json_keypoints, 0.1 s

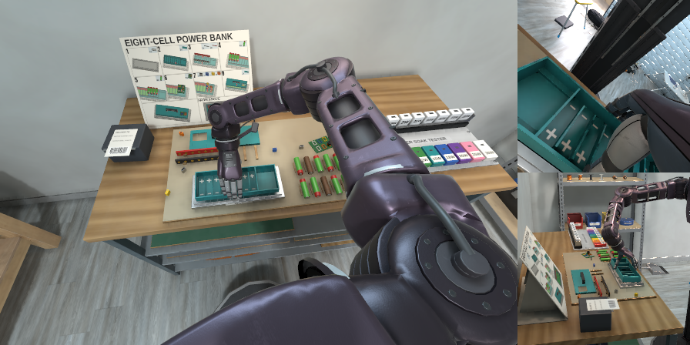R 440 -130 57, 8 -1 -100, -94 34 -7, 81, tips 12 -10 103, 18 86 105, 4 85 106, -10 85 102, -23 81 90. Base. Camera 114 -34 612, 49 -25 -84, -46 -89 0
{"arm": {"points": [430.7, -128.7, 177.0, 486.9, -147.3, 61.1, 392.7, -112.6, 53.6], "thumb": [12.2, -10.1, 103.3], "index": [17.8, 86.3, 105.1], "middle": [3.8, 84.9, 105.5], "ring": [-10.1, 85.1, 102.3], "little": [-23.1, 80.7, 89.5]}, "base": [0.0, 0.0, 0.000]}

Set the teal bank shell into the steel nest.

{"arm": {"points": [436.3, -130.6, 175.1, 481.5, -145.4, 56.4, 398.8, -115.0, 53.8], "thumb": [12.0, 19.2, 106.4], "index": [17.4, 71.5, 107.7], "middle": [4.3, 73.3, 106.2], "ring": [-9.4, 78.5, 103.3], "little": [-23.3, 81.8, 88.8]}, "base": [0.1, 0.0, 0.000]}
